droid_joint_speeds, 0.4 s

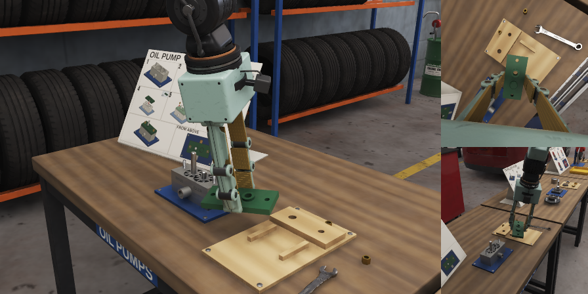R joints -5 44 108 23 20 1, 823 114 105, 15 15 -98, -28 -94 -19, 57. Torso joints 163. Base. Camera 873 -645 467, -10 93 -34, 99 11 -1

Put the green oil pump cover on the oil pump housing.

[-0.12, -0.05, -0.01, -0.21, 0.14, -1.11, 0.73, 0.000, 0.000, 0.000, 0.000]
